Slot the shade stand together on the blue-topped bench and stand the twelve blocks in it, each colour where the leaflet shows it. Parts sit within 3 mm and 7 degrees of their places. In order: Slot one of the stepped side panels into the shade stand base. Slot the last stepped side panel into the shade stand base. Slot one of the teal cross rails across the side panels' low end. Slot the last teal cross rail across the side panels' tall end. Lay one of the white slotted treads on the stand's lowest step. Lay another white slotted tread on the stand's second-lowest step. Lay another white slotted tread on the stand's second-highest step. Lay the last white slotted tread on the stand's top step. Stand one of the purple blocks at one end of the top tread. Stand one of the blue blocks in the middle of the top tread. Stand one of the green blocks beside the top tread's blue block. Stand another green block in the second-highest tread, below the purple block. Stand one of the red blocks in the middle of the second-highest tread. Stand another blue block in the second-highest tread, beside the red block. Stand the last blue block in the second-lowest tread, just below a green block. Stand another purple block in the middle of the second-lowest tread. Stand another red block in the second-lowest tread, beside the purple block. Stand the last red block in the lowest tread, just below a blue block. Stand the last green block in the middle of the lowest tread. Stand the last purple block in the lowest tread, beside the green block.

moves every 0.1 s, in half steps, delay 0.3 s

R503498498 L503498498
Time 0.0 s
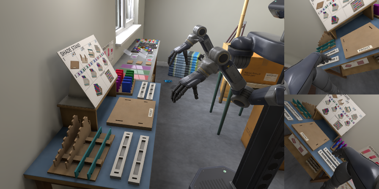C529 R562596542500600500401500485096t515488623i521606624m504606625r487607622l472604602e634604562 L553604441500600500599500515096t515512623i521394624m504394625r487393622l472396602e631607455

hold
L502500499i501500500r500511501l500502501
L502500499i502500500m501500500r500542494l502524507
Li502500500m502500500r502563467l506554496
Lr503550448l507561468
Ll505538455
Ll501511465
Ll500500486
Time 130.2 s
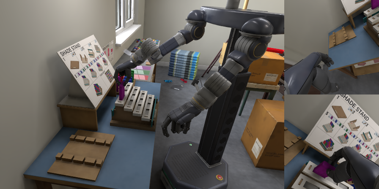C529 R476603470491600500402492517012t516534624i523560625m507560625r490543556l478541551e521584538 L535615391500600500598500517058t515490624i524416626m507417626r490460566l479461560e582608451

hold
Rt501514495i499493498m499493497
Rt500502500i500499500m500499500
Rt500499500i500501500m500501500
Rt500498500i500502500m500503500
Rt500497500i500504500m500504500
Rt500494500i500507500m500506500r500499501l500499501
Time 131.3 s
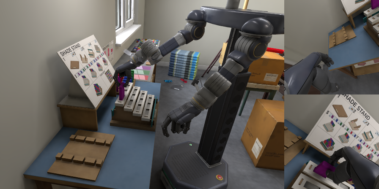C529 R476604470491600500402492517021t515529624i523565625m506565625r490543556l478541551e521584538 L535615391500600500598500517058t515490624i524416626m507417626r490460566l479461560e582608451

Rr500498503l501500502
Rr500498503
Rr500499503
Rl500500502
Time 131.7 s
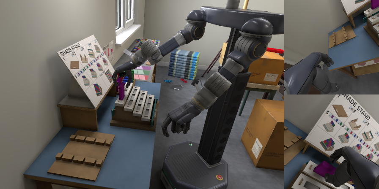C529 R476604470491600500402492517040t515520624i523574625m506574625r490541561l478539556e521584538 L535615391500600500598500517058t515490624i524416626m507417626r490460566l479461560e582608451

R501490502r500501501
R501470502r500501501l500500502
R505460509500504500500r500501501
R510466525500512500500
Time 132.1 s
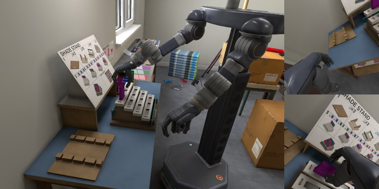C529 R476604470491600500402492517040t515519624i523574625m506574625r490539564l478539558e521584538 L535615391500600500598500517058t515490624i524416626m507417626r490460566l479461560e582608451

R513480546500522500500r500500501e494494512
R512498564502532499500
R508506562499532498500e488492530
R505508549499526498500e458440553
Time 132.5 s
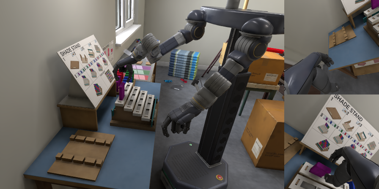C529 R476598473491600500403492521040t515519624i523574625m506574625r490540566l478539560e520582538 L535615391500600500598500517058t515490624i524416626m507417626r490460566l479461560e582608451

R502510544502522499500e457428552
R498512542502520499500e476452537
R501510537502518499500e483460526
R500512548500524497500e482450532
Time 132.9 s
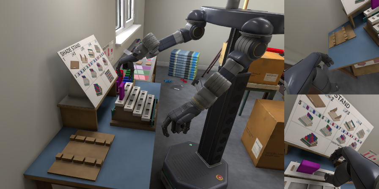C529 R478599486492600502410492544040t515519624i523574625m506574625r490540566l478539560e516577546 L535615391500600500598500517058t515490624i524416626m507417626r490460566l479461560e582608451

R498518565500534497500e484448541
R497522574499538498500e488452540
R498522572500538500500e492460539
R500524571502538499500e496468534
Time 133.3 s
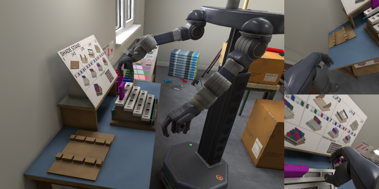C529 R478602496493600503420493559040t515519624i523574625m506574625r490540566l478539560e511566554 L535615391500600500598500517058t515490624i524416626m507417626r490460566l479461560e582608451

R500526571500540497500e499478531
R499526570500540497500e501482530
R499528570502538499500e502480532
R497530571502538499500e502478529
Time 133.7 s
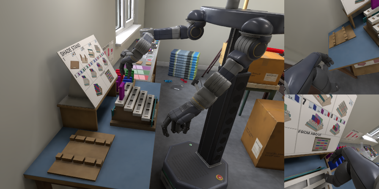C529 R478608512495600505440493580040t515519624i523574625m506574625r490540566l478539560e509558563 L535615391500600500598500517058t515490624i524416626m507417626r490460566l479461560e582608451

R499532570500538497500e503478526
R499534567499538498500e503482523
R499536567500538500500e503484520
R498540565502538499500e501484512
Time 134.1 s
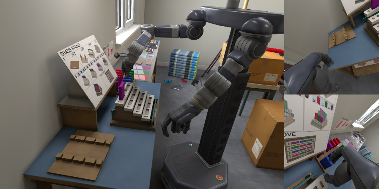C529 R477615528498600506466493594040t515519624i523574625m506574625r490540566l478539560e510553571 L535615391500600500598500517058t515490624i524416626m507417626r490460566l479461560e582608451

R498544560502538499500e503498510
R500542546500530500500e503518508
R501538530500518500500e502522503
R501524514500508500500
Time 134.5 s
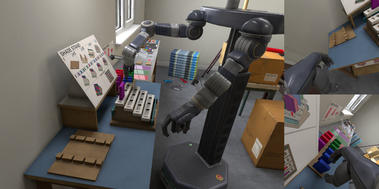C529 R476624542500600507495493600040t515519624i523574625m506574625r490540566l478539560e511549576 L535615391500600500598500517058t515490624i524416626m507417626r490460566l479461560e582608451

hold
hold
R503498500500500500500
R503500500t500503500i500497500m500497500
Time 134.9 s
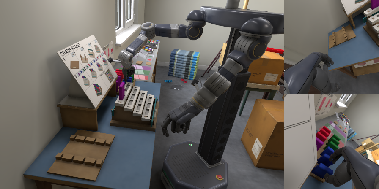C529 R476630548502600507507493599040t515519624i523574625m506574625r490540566l478539560e511552577 L535615391500600500598500517058t515490624i524416626m507417626r490460566l479461560e582608451

R503510500t500511500i500489500m500488500
R502522499t500511500i500488500
R502526499t500511500i500488500m500488500
R502522499t500505500i500495500m500495500
R503514500i500496500m500496500
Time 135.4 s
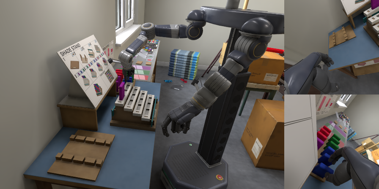C529 R476632548502600507508493599027t515525624i524567626m507567625r490540566l478539560e511553577 L535615391500600500598500517058t515490624i524416626m507417626r490460566l479461560e582608451

Rt501511496i499494498m499494497r500500499l501500499
Rt503526489i498486494m499487493r500500497l501500497
Rt504533485i497484493m499484492
Rt503530487m499486493r500500497l501500497
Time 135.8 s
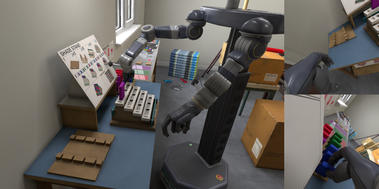C529 R476636548502600507508493599014t515531625i524560626m507560626r490540566l478539560e511556576 L535615391500600500598500517058t515490624i524416626m507417626r490460566l479461560e582608451

R502496499t503530487i497484494m499485493r500500497l501500497
R502484499t503529487m499486493r500500497
R502468499t503527489i498485495m499487494r500500497l500500498
R505456496500494500500t502524491i498487495m499488495r500500497l500500498
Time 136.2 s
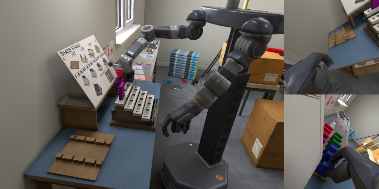C529 R476636548502600507508493599011t515533624i523559625m506559625r490540563l479539556e511556576 L535615391500600500598500517058t515490624i524416626m507417626r490460566l479461560e582608451

R507450489502484499500t502522492i498488495m499489495l500500498e498468504
R508446481500476500500t502519493i498489496m500490496r500501498l500501498e496462498
R508444471500468500500t501517494i499491497m500492496e496462495
R505444468501464502500e497454492 Le500502500
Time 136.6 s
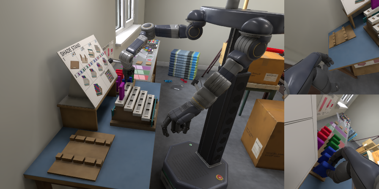C529 R477629547502600507504493600011t515533624i524559625m506559625r490540559l479539553e511553577 L535615391500600500598500517058t515490624i524416626m507417626r490460566l479461560e582608451

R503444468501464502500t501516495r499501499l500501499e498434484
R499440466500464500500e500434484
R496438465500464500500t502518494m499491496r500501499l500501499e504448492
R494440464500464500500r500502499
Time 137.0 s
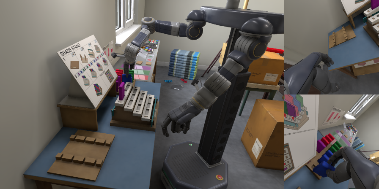C529 R477619541500600507483493598012t515532624i524559625m507559625r491540557l479540552e511544577 L535615391500600500598500517058t515490624i524416626m507417626r490460566l479461560e582608451

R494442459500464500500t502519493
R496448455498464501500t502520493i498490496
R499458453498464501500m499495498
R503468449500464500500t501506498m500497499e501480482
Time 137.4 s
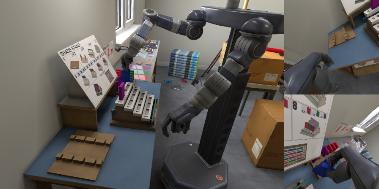C529 R476604532497600507453492588009t515534623i524557625m507558624r490542556l478541551e512532575 L535615391500600500598500517058t515490624i524416626m507417626r490460566l479461560e582608450

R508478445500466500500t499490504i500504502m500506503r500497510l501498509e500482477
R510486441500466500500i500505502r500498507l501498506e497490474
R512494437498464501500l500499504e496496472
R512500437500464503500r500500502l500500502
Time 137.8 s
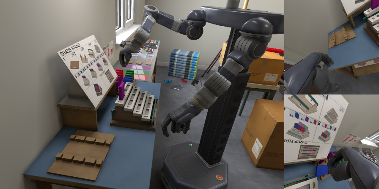C529 R475596521495600506431492572000t516544620i523553623m506552622r490543556l478541551e512526573 L535615391500600500598500517058t515490624i524416626m507417626r490460566l479461560e582608450

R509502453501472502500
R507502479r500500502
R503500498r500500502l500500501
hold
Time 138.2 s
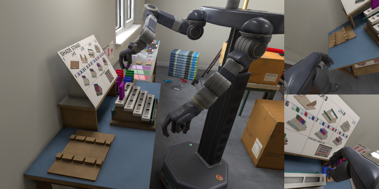C529 R477595509493600505416492554008t515535624i523558625m506558625r490540563l479539557e512524567 L535615391500600500598500517058t515490624i524416626m507417626r490460566l479461560e582608450

Rt500497500i500504500m500504500
R503498510500504500500t500490500i500511500m500511500
R503500523500512500500
R500514543499522498500
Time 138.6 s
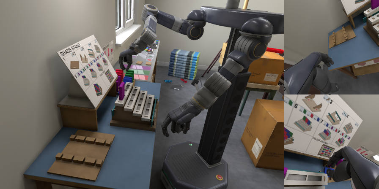C529 R477595506493600505413492549008t515535624i523558625m506558625r490540566l478539559e511525566 L535615391500600500598500517058t515490624i524416626m507417626r490460566l479461560e582608450

R501534563499532498500
R501542576497536500500e501522530
R500540578497538500500e503518533
R502536580499540498500e504520535
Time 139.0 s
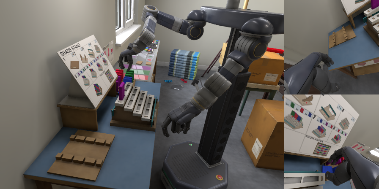C529 R477598513494600505420493560028t515526624i523568625m506568625r490540566l478539559e511526568 L535615391500600500598500517058t515490624i524416626m507417626r490460566l479461560e582608450

R502536580499540498500e506524536
R500538578499538498500e507524538
R500538578499538498500e508524537
R502538577499538498500
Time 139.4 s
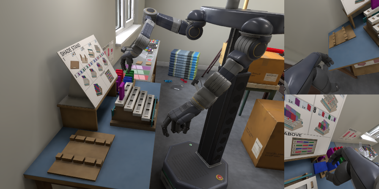C529 R477607530497600505441494580029t515525624i523569625m506569625r490540566l478539559e512530576 L535615391500600500598500517058t515490624i524416626m507417626r490460566l479461560e582608450

R502538577497538500500
R502538577497538500500
R502540577499538498500e512524529
R502538574499538498500
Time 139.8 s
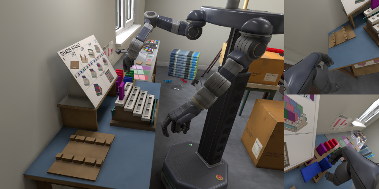C529 R478616547499600504467496594029t515525624i523569625m506569625r490540566l478539559e514536585 L535615391500600500598500517058t515490624i524416626m507417626r490460566l479461560e582608450

R500534571499538498500
R502534557499530498500
R501532537499520498500
R502520519500510500500
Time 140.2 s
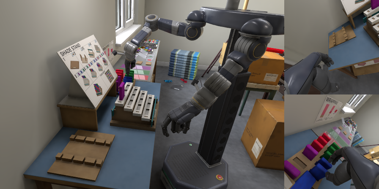C529 R478623562500600502492498600029t515525624i523569625m506569625r490540566l478539559e518541593 L535615391500600500598500517058t515490624i524416626m507417626r490460566l479461560e582609450

hold
hold
R503498498
hold
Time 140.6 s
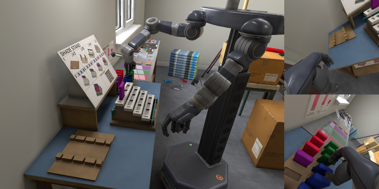C529 R478630572502600501509499600029t515525624i523569625m506569625r490540566l478539559e520546597 L535615391500600500598500517058t515490624i524416626m507417626r490460566l479461560e582609450

hold
hold
R502498499
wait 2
R504506505
R505512509
R503516508e500502500
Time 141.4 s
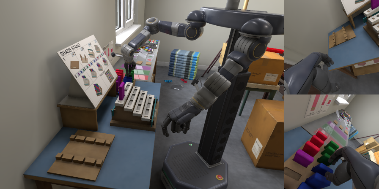C529 R478630571502600501509499600029t515525624i523569625m506569625r490540566l478539559e520547596 L535615391500600500598500517058t515490624i524416626m507417626r490460566l479461560e582609450

R502518503 Le501496502
R502516499
R503514500
R503510500
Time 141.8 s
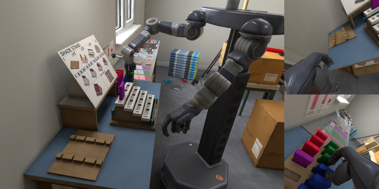C529 R478633573502600501509499600029t515525624i523569625m506569625r490540566l478539559e520547597 L535615391500600500598500517058t515490624i524416626m507417626r490460566l479461560e582609450

hold
Rm501501501
hold
Rt500503500i500496500m500498501
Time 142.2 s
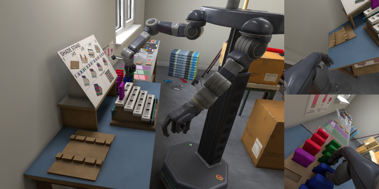C529 R478635573502600502509498600028t515525624i523569625m506568624r490540566l478539559e519548596 L535615391500600500598500517058t515490624i524416626m507417626r490460566l479461560e582608450

R502504496497498502500t500510501i500490500m500491501
R499506493t501509498i500496499m500497499r500500499
R501508492t502525491i499488496m500489495r500500497l501500498
R499508493496500501500t505537482i497482493m499484492
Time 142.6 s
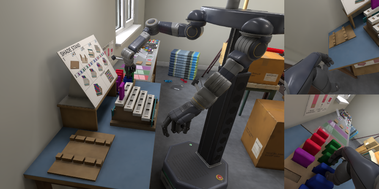C529 R478635573502600502509498600027t515525624i523568625m506567625r490540566l478539559e519548596 L535615391500600500598500517058t515490624i524416626m507417626r490460566l479461560e582608450

R500508497t505537481i497479492m499481492r500500497l501500497
R500506500r500500497
R500492500t505538480m499483492r500500497l500500498
R500474500t504537481i497483493m498484493r500500497l500500498
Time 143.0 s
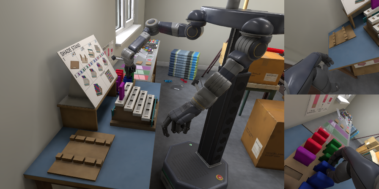C529 R478636571501600501509499600011t515534623i523560624m506560623r490540564l479539558e519549595 L535615391500600500598500517058t515490624i524416626m507417626r490460566l479461560e582608450

R503446508498496501500t503534483i497484493m498485493r500500497l500500498
R507424512500492500500t503531485i497486494m498486493l500501498
R507406509500484500500t503528488i498487495m498487494r500501497l500501498e519436521
R509398498500476500500t503526489i498488495m498488494l500501498
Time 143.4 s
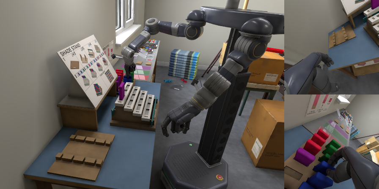C529 R478633571501600500508500600011t516534623i524560625m507560624r490540561l479539555e520548596 L535615391500600500598500517058t515490624i524416626m507417626r490460566l479461560e582608450

R508412471501468502500t502525490m499489495l500501498
R505434445501464502500t502524490i498488496r499501499
R503454426501462502500l500501499e485496481
R502466415501462502500t502525490r500502499
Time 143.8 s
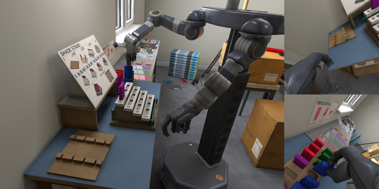C529 R479612572500600501493499600011t516534623i524560625m506560624r490541557l478541552e524535601 L535615391500600500598500517058t515490624i524416626m507417626r490460566l479461560e582609450

R504476411500462500500
R504478411500462500500
R505478412500462503500e477490454
R505480415500462503500e479486450
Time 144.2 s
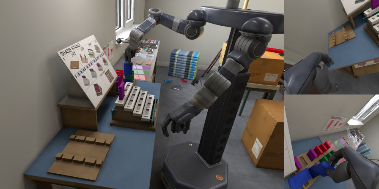C529 R479602555499600501465498594012t515534624i524560625m506560624r490542556l478542551e522531598 L535615391500600500598500517058t515490624i524416626m507417626r490460566l479461560e582608451

R506480417501462502500e481490456
R506480419501462502500t502524490e483494455
R505484422498462501500e486494460
R504488421498462501500e488492459
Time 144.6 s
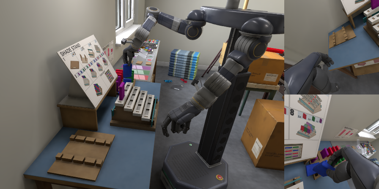C529 R479598536498600501439498579012t515534624i524560625m506560624r490543556l478542551e517529588 L535615391500600500598500517058t515490624i524416626m507417626r490460566l479461560e582608451

R504492418501462502500
R505498415501462502500
R506502414498462501500
R506504417498462501500e490506455
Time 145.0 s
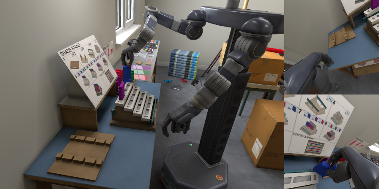C529 R479595518497600501419497558012t515534624i524560625m506560624r490543556l478542551e514527579 L535615391500600500598500517058t515490624i524416626m507417626r490460566l479461560e582608451

R507506418500464503500e491504453
R505506425500466503500e493510455
R503510445500474500500e495510471
R497514467498482501500
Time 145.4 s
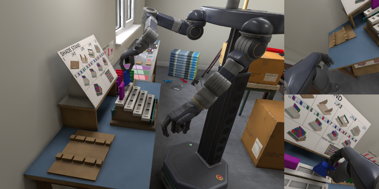C529 R480596499496600500406496533012t515534624i524560625m506560624r490543556l478542551e511528568 L535615391500600500598500517058t515490624i524416626m507417626r490460566l479461560e582608450

R496510485
hold
hold
hold
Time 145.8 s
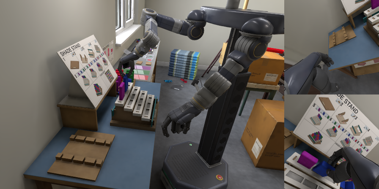C529 R479599488495600500401495515012t515534624i524560625m506560624r490543556l478542551e509530561 L535616391500600500598500517058t515490624i524416626m507417626r490460566l479461560e582608451

hold
hold
hold
R502498503
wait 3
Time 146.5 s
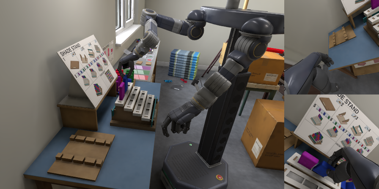C529 R479599488495600499401495515012t515534624i524560625m506560624r490543556l478542551e509531561 L535615391500600500598500517058t515490624i524416626m507417626r490460566l479461560e582608450

R498504501503498498500
R494510502506498495500
R496510501505500496500
R500508500
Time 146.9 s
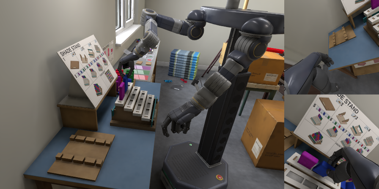C529 R479599488495600500401495515012t515534624i524560625m506560624r490543556l478542551e509531561 L535615391500600500598500517058t515490624i524416626m507417626r490460566l479461560e582608450

R503510500
R503510500
R501510502
R501508502
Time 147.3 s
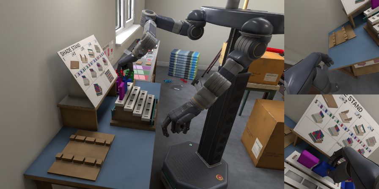C529 R478601488497600502401497515012t515534624i524560625m506560624r490543556l478542551e509532560 L535615391500600500598500517058t515490624i524416626m507417626r490460566l479461560e582608450

R501504502
hold
hold
Rt501512496i499494498m500495498
